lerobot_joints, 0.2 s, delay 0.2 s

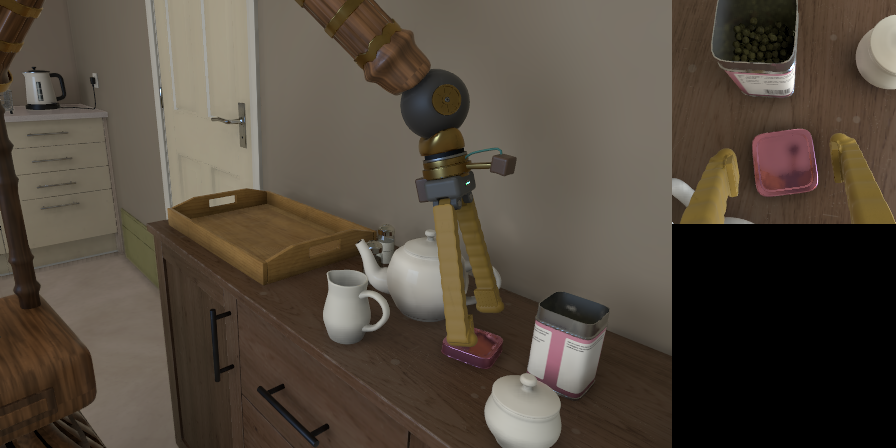R joints -42 33 100 -17 34 45, 748 587 58, 30 5 -95, 17 -99 1, 100. Camera 1046 -18 416, -67 67 -32, 71 71 2
{"j1.pos": -42.1, "j2.pos": 32.5, "j3.pos": 100.2, "j4.pos": -17.2, "j5.pos": 33.7, "j6.pos": 45.5, "grip.pos": 71}

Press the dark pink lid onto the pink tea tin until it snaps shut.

{"j1.pos": -42.1, "j2.pos": 34.1, "j3.pos": 101.2, "j4.pos": -18.4, "j5.pos": 31.2, "j6.pos": 46.8, "grip.pos": 71}
